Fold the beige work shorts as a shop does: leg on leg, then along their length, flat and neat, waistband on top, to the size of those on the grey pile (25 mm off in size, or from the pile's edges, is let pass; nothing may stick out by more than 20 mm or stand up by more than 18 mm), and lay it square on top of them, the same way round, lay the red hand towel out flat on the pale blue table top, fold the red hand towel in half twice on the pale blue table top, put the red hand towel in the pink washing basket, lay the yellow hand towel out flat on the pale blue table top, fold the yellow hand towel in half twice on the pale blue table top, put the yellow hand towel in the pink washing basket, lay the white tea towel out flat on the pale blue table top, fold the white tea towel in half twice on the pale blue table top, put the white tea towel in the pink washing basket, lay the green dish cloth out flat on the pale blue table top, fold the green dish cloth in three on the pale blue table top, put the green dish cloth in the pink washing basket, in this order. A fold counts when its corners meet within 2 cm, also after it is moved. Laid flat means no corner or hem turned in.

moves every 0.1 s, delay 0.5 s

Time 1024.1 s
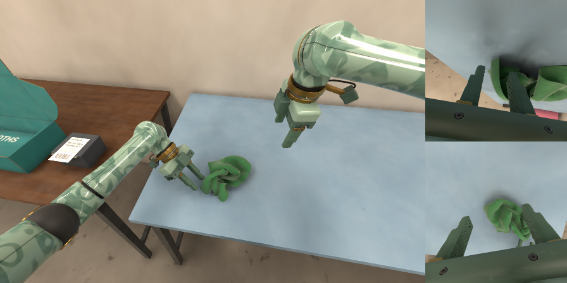C545 R544579336499599517500517401073e606533290 L490629327563572470543500590033e418594281 E500545

hold
L500500500
hold
L500499500500500500493
L501500499
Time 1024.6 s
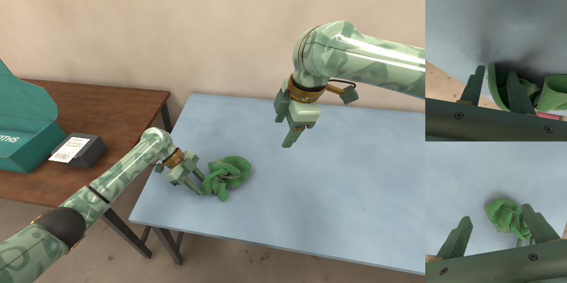C545 R544579336499599517500517401073e606533290 L493633325563572470542500591033e420596279 E500545

L502502497500500500490
L502502496
L502501497e503504496
L501501498
hold
hold
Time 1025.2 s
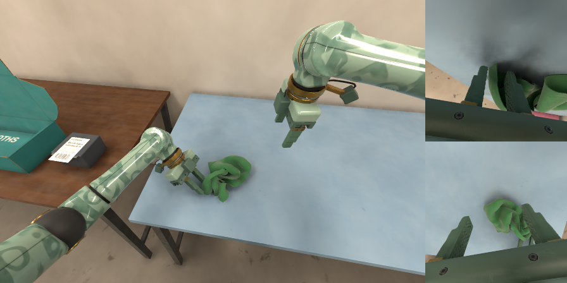C545 R544579336499599517500517401073e606533290 L493634325563572470542500591016e421596279 E500545

L500499500501500500492
L500499500501500500492
L500500500500500500495
hold
hold
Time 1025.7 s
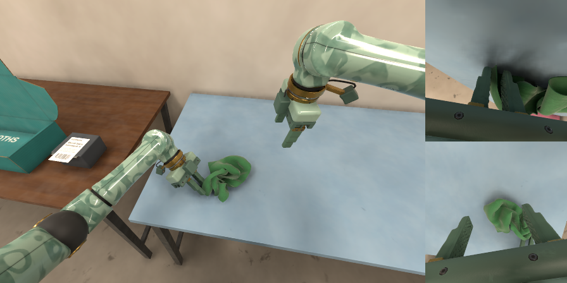C545 R544579336499599517500517401073e606533290 L494634324563572470542500591016e422597278 E500545

hold
hold
hold
hold
hold
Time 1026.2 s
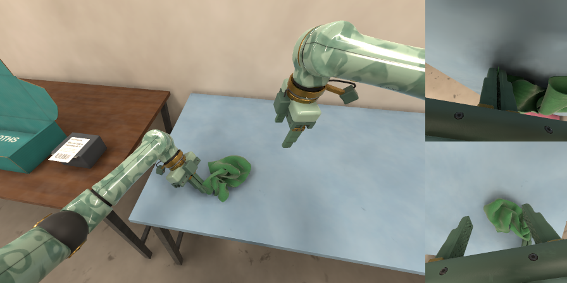C545 R544579336499599517500517401073e606533290 L494634324563572471542500591002e422597278 E500545

R500499500500501502500 L499492500502501500500
R501499500501501504500 L498483502504501501500
R502500500501502506500 L498473504505500503500
R502500500501502508497 L499467505506501503500
R502499501501503508500 L499464507507501503500
R502500501501503508500 L500465507508501503500
R503500502502503509500 L500465508509501504500
R503500501502503510496 L500466509511501504500
R503499501502503510500 L502466510512501505500
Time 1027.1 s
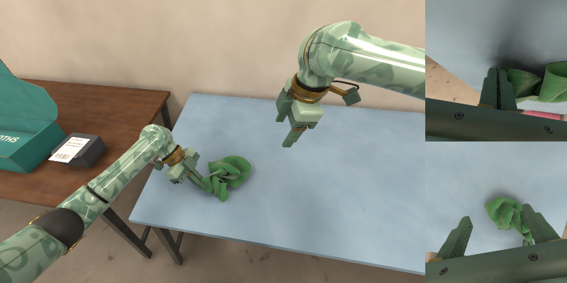C545 R545579337493598518497518402073e609535287 L493626325561576475543496590002e418594281 E500545

R503500501502503510500 L503466510513502506500e503484513
R503501501502503511500 L504466511514502506500
R504502501501503511496 L505467512514501505500
R503502501501503511500 L504467513514501505500
R503501501502503510500 L504468512514501506500
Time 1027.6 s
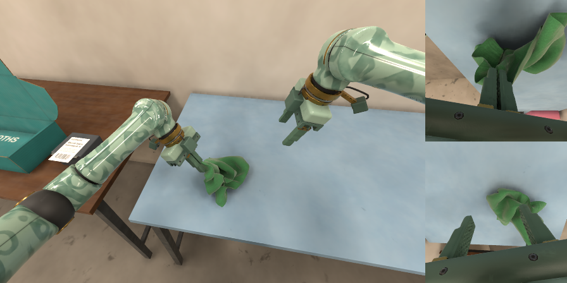C545 R546579338478595522488520403066e615540282 L493608330555583488545483588002e416585288 E500545

R502501501502503510500 L504468512514502506500
R502501501502504511496 L504468512514502506500
R501502501501504511500 L503469512514501506500
R500501501501503510500 L502469512514501505500e509483508
R500501502502503510500 L502469512514501505500
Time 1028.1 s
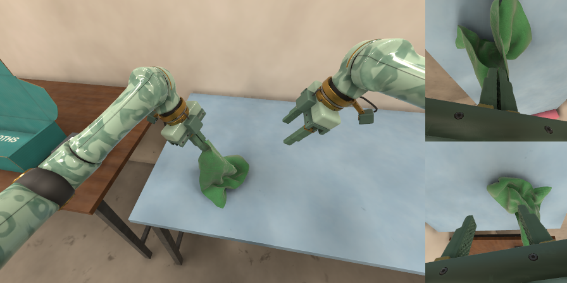C545 R548580339461588526479519404062e621545275 L495590336546589508550467580002e418574295 E500545

R501501502502503511496 L502470511514501506500
R501501501501503511500 L502471511514501506500
R501501501501504511500 L502471512514502506500
R500501501502504510500 L502471512514502505500
R499501501502503510497 L502470511514501505500
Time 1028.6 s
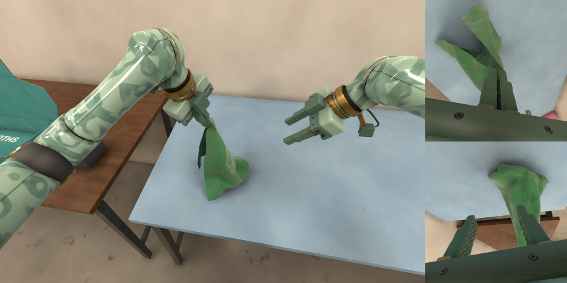C545 R548580340447579531470517406058e625548268 L497574343536588530556454569002e422564300 E500545

R499500501502503511500 L502469512515501506500e510488504
R499501501502503511500 L502469513514501506500e512488504
R500501501502503510500 L502469513514501506500
R499500502501503510497 L502467514514501506500
R498501502501503509500 L502466514514502505500
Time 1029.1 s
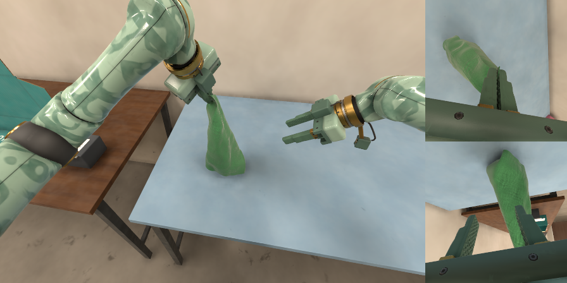C545 R549581341436568537461513409054e628551263 L498560349529582549563445555002e425556303 E500545

R498501502501503508500 L503465515514502505500
R497501502502502508500 L503465516515501506500
R497501503502502509497 L503464517515501506500
R497501503501503509500 L503463517514502505500
R496500503501503508500 L502464517514501505500
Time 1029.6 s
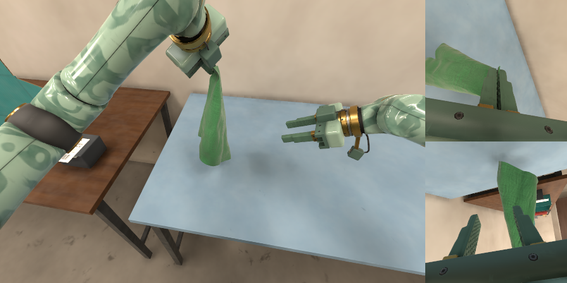C545 R549581342426552543454507412048e629555258 L499542357521569570571440538002e431547305 E500545

R496500502501502506500 L502470514512501504500
R498501501501501505500 L502478510509501503500
R499501500501501503500 L501488505
hold
hold
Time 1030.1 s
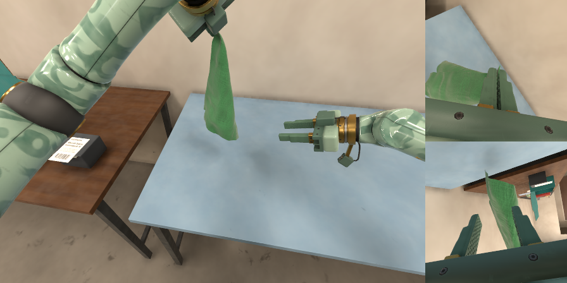C545 R548582344422539548449502414045e629558257 L501523366517551584578440520002e436538305 E500545

hold
R500499500
hold
hold
hold
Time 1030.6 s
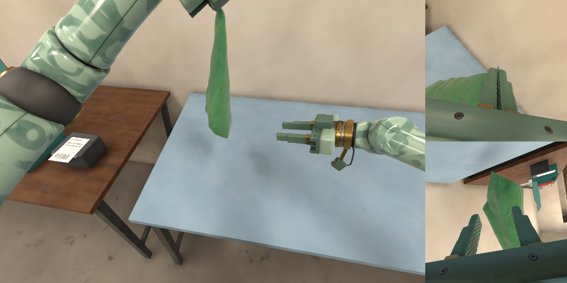C545 R547583345420534550447500415045e629560256 L502515370516542589580441513002e437535305 E500545

hold
hold
hold
hold
hold
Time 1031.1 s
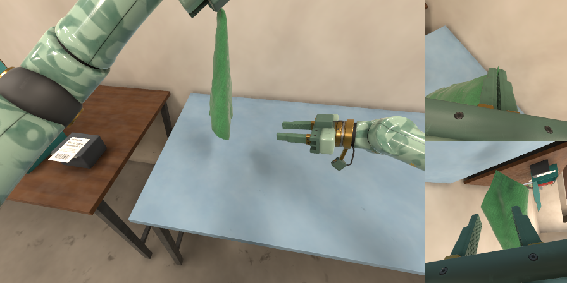C545 R547583345420534550447500415045e629560256 L502515370516542589580441513002e437535305 E500545

R499499499
hold
R499500499
hold
hold
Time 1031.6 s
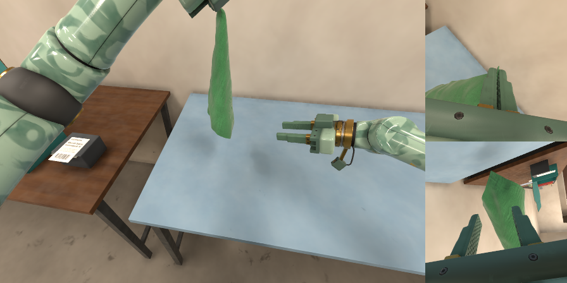C545 R547583345420534550447500415045e629560256 L502515370516542589580441513002e437535305 E500545

hold
E500492
E500471
E500446
E500433
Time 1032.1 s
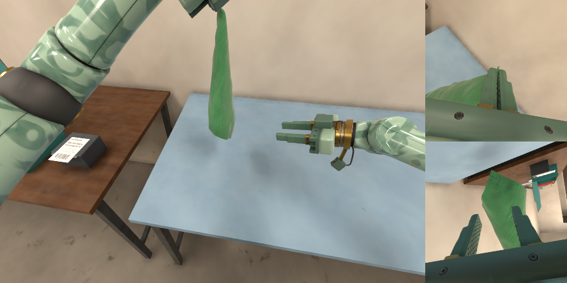C545 R547583345420534550447500415045e629560256 L502515370516542589580441513002e437535305 E500545

E500442
hold
hold
hold
hold
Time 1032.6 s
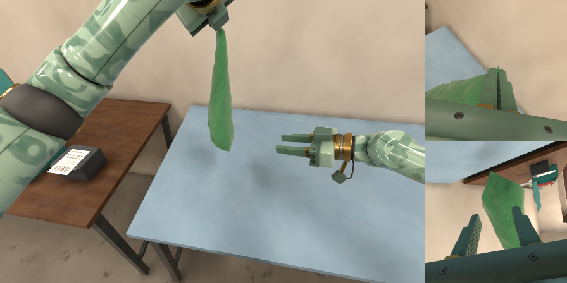C537 R547586343420534550447500415045e629563255 L502518369516542589580441513002e437538304 E500537

hold
hold
hold
hold
hold
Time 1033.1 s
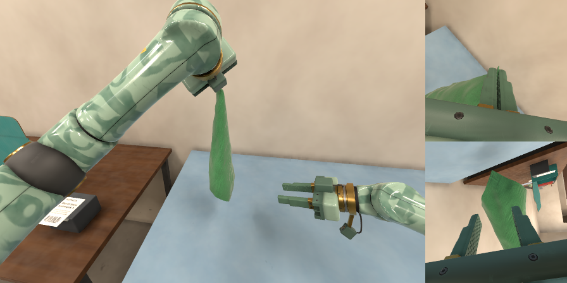C528 R547589342420534550447500415045e629567254 L502522368516542589580441513002e437542303 E500528

hold
hold
hold
hold
hold
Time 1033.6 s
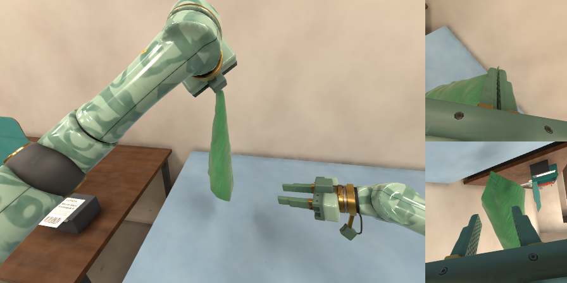C528 R547589342420534550447500415045e629567254 L502522368516542589580441513002e437542303 E500528

hold
hold
hold
hold
hold
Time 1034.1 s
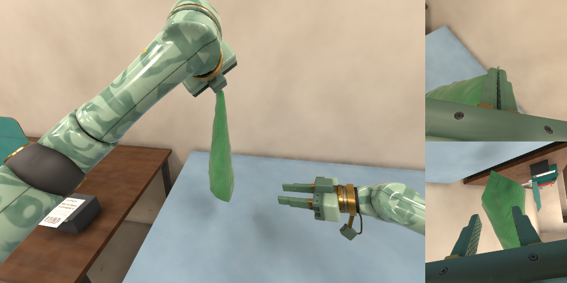C528 R547589342420534550447500415045e629567254 L502522368516542589580441513002e437542303 E500528

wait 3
L500498500503501502500
L501498500506502505500
L502498500509503507500
L502497500511503508500
L502497501513504509500
L502497501513504509500
L502498501513504509500
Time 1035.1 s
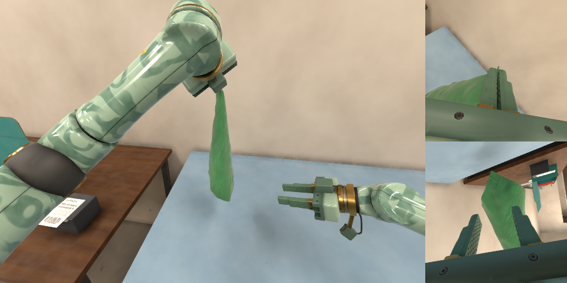C528 R547589342420534550447500415045e629567254 L502522368516540590581443511002e436542303 E500528

L502497501513504509500
L502497500513504509500
L502497500513504509500
L502497500512504509500
L502496501512504509500
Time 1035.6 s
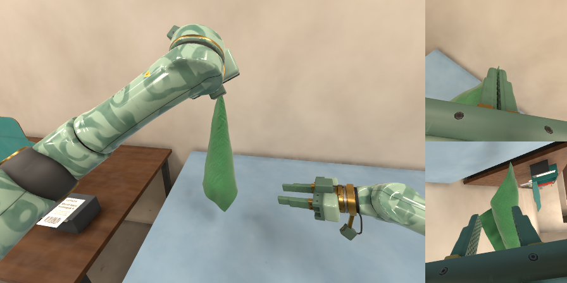C528 R547589342420534550447500415045e629567254 L503521368517523596589456495002e431545303 E500528

L502496501513504510500
L502496500513504510500
L502497500513504509500
L502497501513504509500
L502497501513504509500
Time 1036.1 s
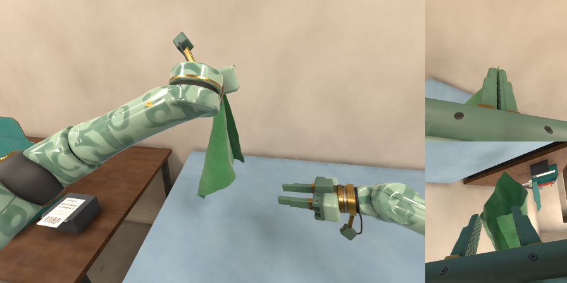C528 R547589342420534550447500415045e629567254 L504520369522503598594474480002e426546302 E500528

L502496500513504509500
L502497500513504509500
L502497500512504509500
L501497500510503508500
L501498500507503505500
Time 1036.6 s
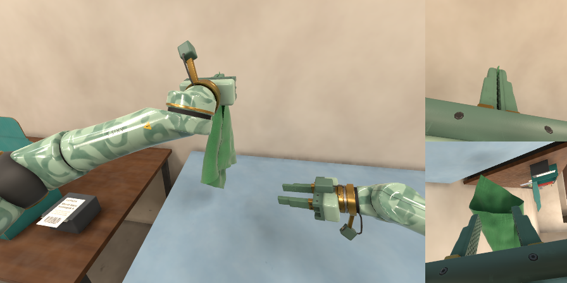C528 R547589342420534550447500415045e629567254 L506518369530484594595497469002e420546301 E500528

L501499500504501503500
hold
hold
hold
hold
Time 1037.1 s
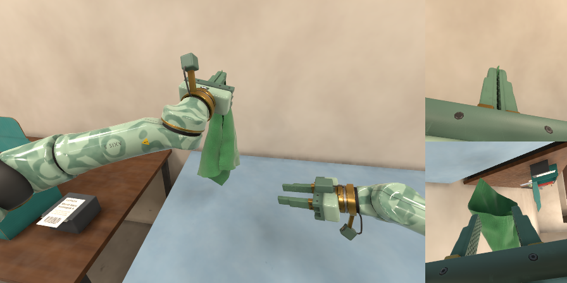C528 R547589342420534550447500415045e629567254 L507517369539471588592517465002e417545300 E500528

hold
hold
hold
hold
hold
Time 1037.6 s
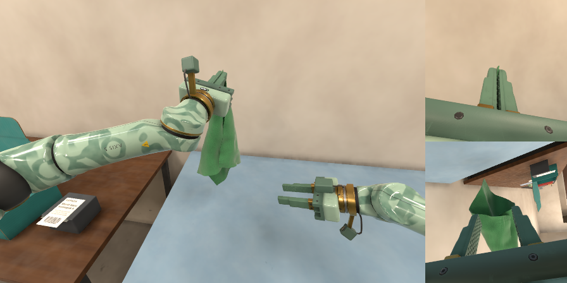C528 R547589342420534550447500415045e629567254 L507517370540469586591520465002e417545300 E500528

hold
hold
hold
hold
hold
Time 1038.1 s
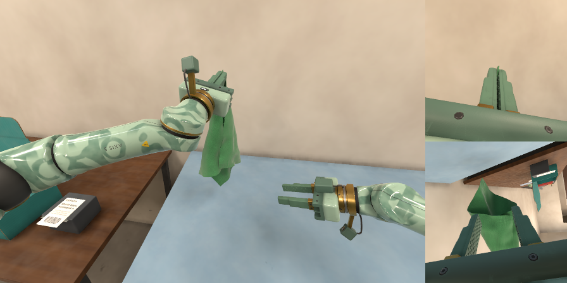C528 R547589342420534550447500415045e629567254 L507517370540469586591520465002e417545300 E500528

hold
hold
hold
hold
hold
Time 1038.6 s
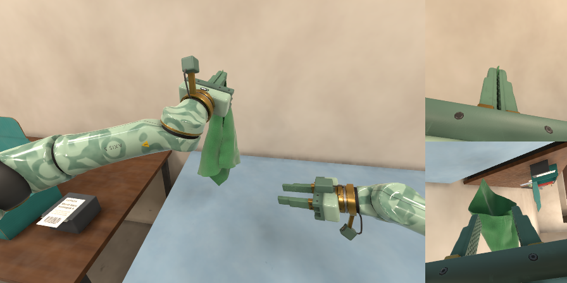C528 R547589342420534550447500415045e629567254 L507517370540469586591520465002e417545300 E500528

hold
hold
hold
hold
hold
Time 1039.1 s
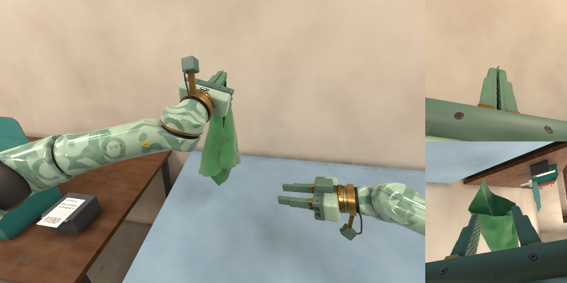C528 R547589342420534550447500415045e629567254 L507517370540469586591520465002e417545300 E500528

hold
hold
hold
hold
hold
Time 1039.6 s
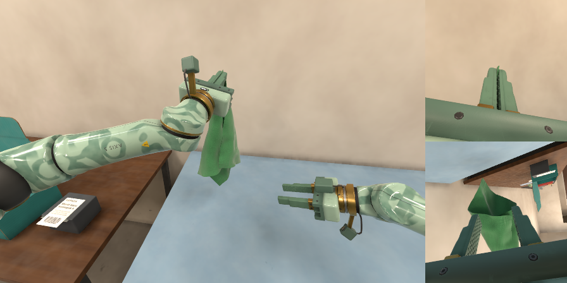C528 R547589342420534550447500415045e629567254 L507517370540469586591520465002e417545300 E500528

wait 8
L500499499500501500500
L500499499498503501500
L500498499495505502500
L500498499492507504500
L501499499490510505500
L501499499489511505500
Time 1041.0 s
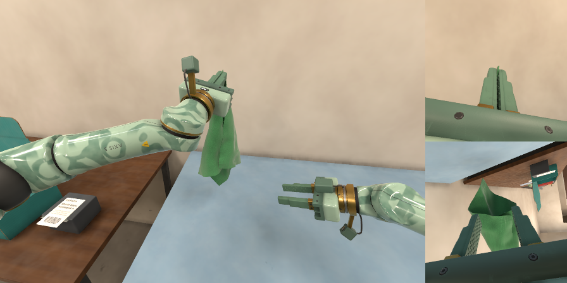C528 R547589342420534550447500415045e629567254 L507517370540470586591520464002e416545300 E500528

L501499499489511505500
L502498499489512506500
L502498499489512506500
L502498498489511505500
L502499497489511505500
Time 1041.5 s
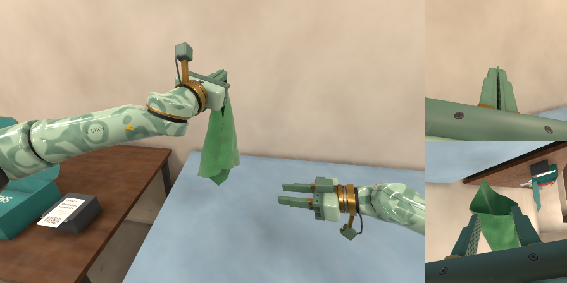C528 R547589342420534550447500415045e629567254 L508517370554485583584520449002e411536297 E500528

L504500497489512506500
L505499497489512505500
L502495498490511504500e546432466
L500493499490510504500e549450472
L500497499489511506500e540475486
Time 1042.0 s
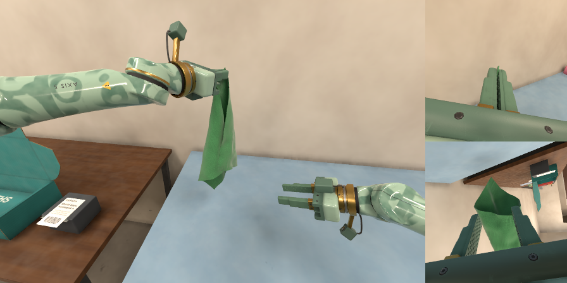C528 R547589342420534550447500415045e629567254 L508517369569505572571516432002e408522293 E500528

L500499499489511506500e526495500
L501501499489511506500e515508509
L501501499489511505500
L501501499491509504500
L501500499494507503500
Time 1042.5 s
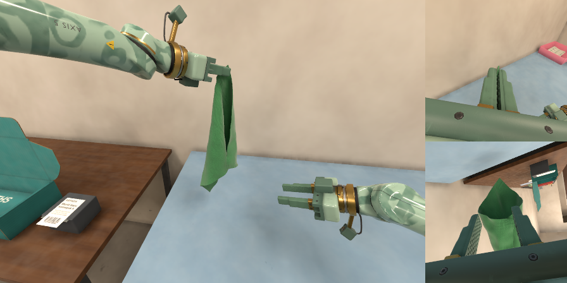C528 R547590343420534550447500415045e629567254 L509516369581526552552506415002e428491278 E500528

hold
L500500499499501500500
hold
hold
hold
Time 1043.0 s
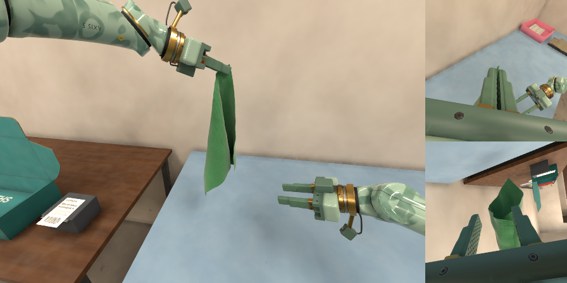C528 R547589342420534550447500415045e629567254 L509517369585541532537495407002e436495283 E500528

hold
hold
hold
hold
hold
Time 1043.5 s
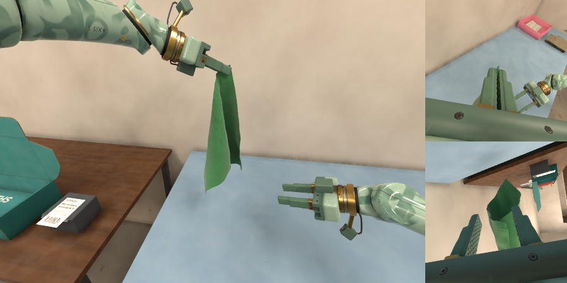C528 R547589342420534550447500415045e629567254 L510517369585542531537494407002e436496284 E500528

hold
hold
hold
hold
hold
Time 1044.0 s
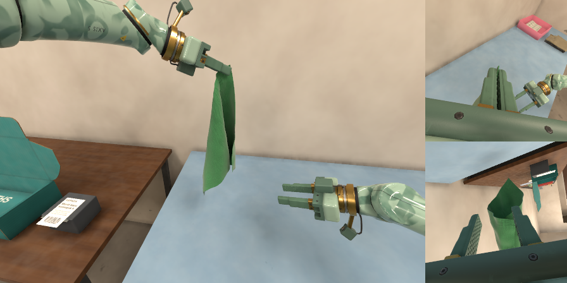C528 R547589342420534550447500415045e629567254 L510517369585542531537494407002e436496284 E500528

hold
hold
hold
hold
hold
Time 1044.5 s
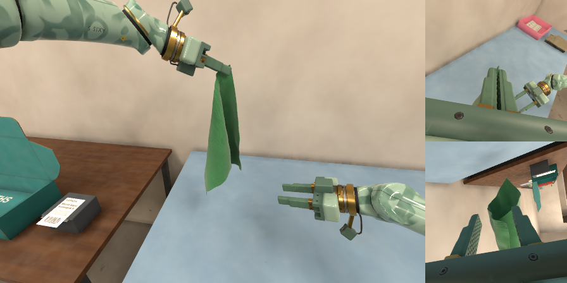C528 R547589342420534550447500415045e629567254 L510517369585542531537494407002e436496284 E500528

hold
hold
hold
hold
hold
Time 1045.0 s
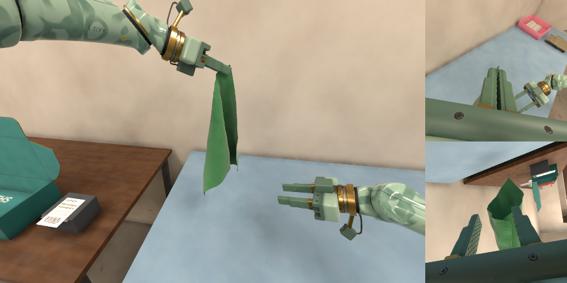C528 R547589342420534550447500415045e629567254 L510517369585542531537494407002e436496284 E500528

hold
hold
hold
hold
hold
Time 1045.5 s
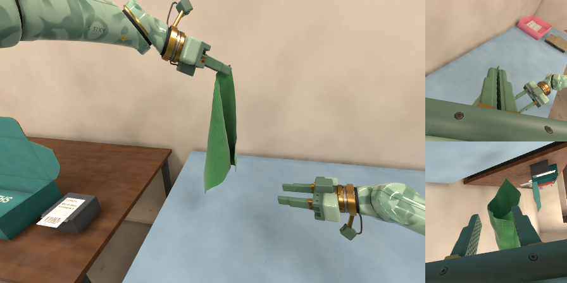C528 R547589342420534550447500415045e629567254 L510517369585542531537494407002e436496284 E500528

hold
hold
hold
hold
hold
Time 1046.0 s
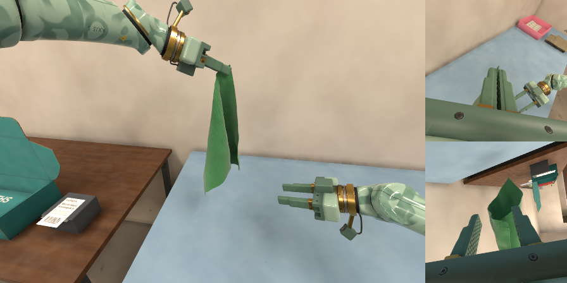C528 R547589342420534550447500415045e629567254 L510517369585542531537494407002e436496284 E500528

hold
hold
hold
hold
hold
hold
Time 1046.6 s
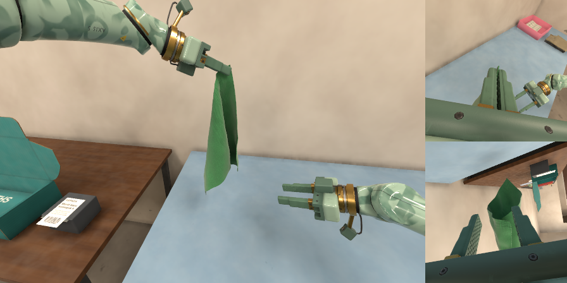C528 R547589342420534550447500415045e629567254 L510517369585542531537494407002e436496284 E500528

hold
hold
hold
hold
hold
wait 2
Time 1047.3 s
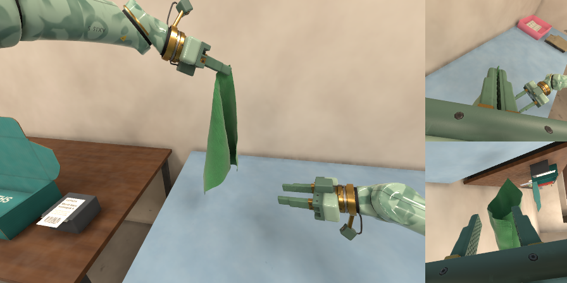C528 R547589342420534550447500415045e629567254 L510517369585542531537494407002e436496284 E500528

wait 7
R497498499500502500500
R494496497500505500496
R492494496501508500500
R491493496501510500500
R490492497501511500500
R489492497502510500500
R489491498502510501496
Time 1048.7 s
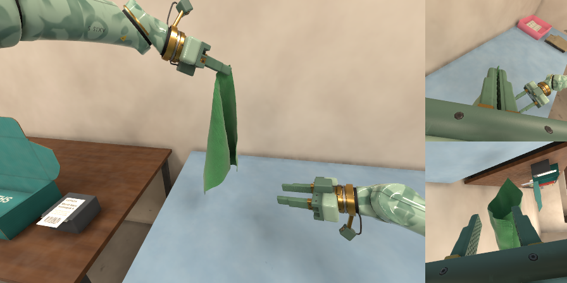C528 R545589342422534553444500417041e629566254 L510517369585542531537494407002e436496284 E500528

R488491499502512501500
R487489500502513501500
R487488501502514502500
R486489502502513502496
R486490503502513501500
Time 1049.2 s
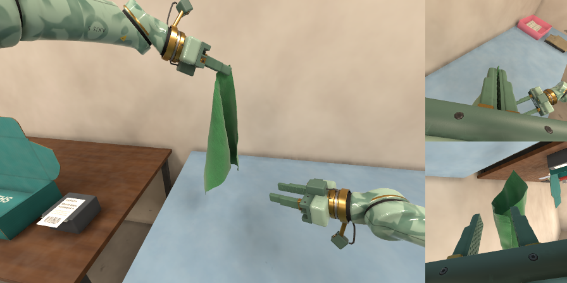C528 R540585340432532566431501428037e630564254 L510517369585542531537494407002e436496284 E500528

R486489504502513501500
R485489504501513501500
R484490504501513501497
R484490505502513501500
R484490506502513501500
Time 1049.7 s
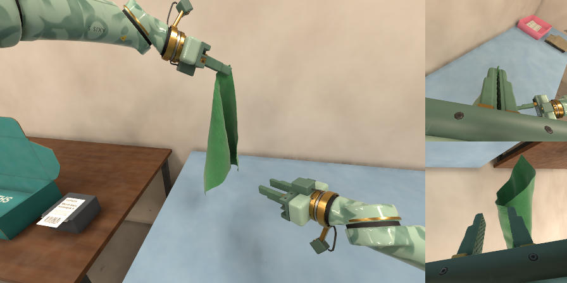C528 R532580340448529580416501445033e622578260 L510517369585542531537494407002e436496284 E500528

R484490507502513500500
R484490507502512500500
R486491505501510500500
R490494504501508500497
R495496502
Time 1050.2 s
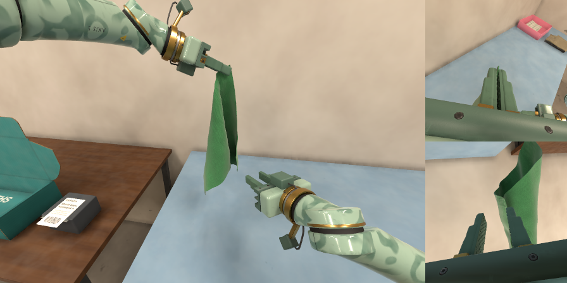C528 R524575343468526591406500466030e604590272 L510517369585542531537494407002e436496284 E500528

hold
hold
hold
hold
hold
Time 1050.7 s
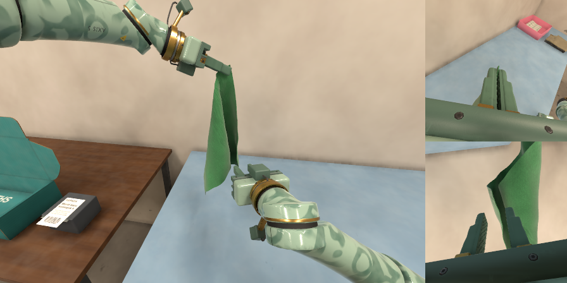C528 R518572346483524595402500482027e587596279 L510517369585542531537494407002e436496284 E500528

hold
R499501502500501500500
R499502505
R498503509
R498503512500500501497
R498503512500500501497
R498504512500500500500
R497504512
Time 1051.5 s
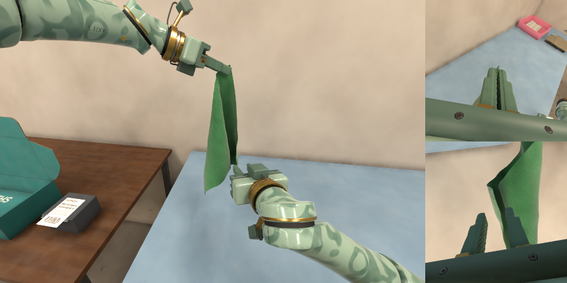C528 R518572347483524596402500483027e587596279 L510517369585542531537494407002e436496284 E500528

R497504512e500494504
R498504513
R499503512
R498503509
R498502507
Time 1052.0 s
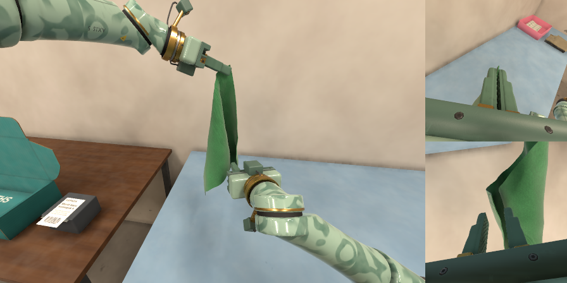C528 R517574354483524596401500483024e586595281 L510517369585542531537494407002e436496284 E500528

hold
hold
hold
hold
hold
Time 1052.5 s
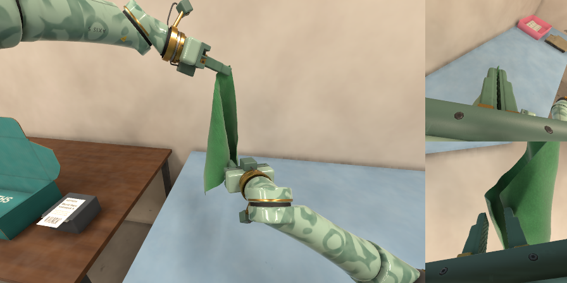C528 R515576360483524596401500483024e585593283 L510517369585542531537494407002e436496284 E500528

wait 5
R501500500500500500492
R503500501500500500476
hold
hold
hold
hold
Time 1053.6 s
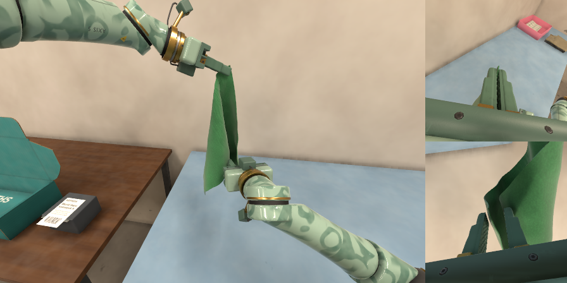C528 R515576361483524596401500483024e585593283 L510517369585542531537494407002e436496284 E500528

hold
hold
hold
hold
hold
